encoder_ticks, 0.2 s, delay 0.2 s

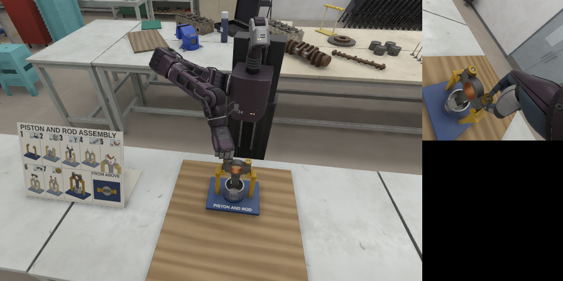R joints 131 30 -116 108 100 -48 41, 488 -1 230, 0 0 -100, 80 59 0, 8, tips 11 25 104, 13 54 105, 6 38 52, -8 36 47, -18 35 43. Torso joints 559. Base. Camera 998 111 789, -70 -23 -68, -30 95 0
3544,2388,730,3271,3181,1504,2510,8,11,25,104,13,54,105,6,38,52,-8,36,47,-18,35,43,559,0,0,2048

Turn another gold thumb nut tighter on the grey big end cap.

3539,2389,734,3267,3189,1504,2491,17,10,18,104,12,61,105,6,37,54,-8,36,49,-18,34,44,559,0,0,2048
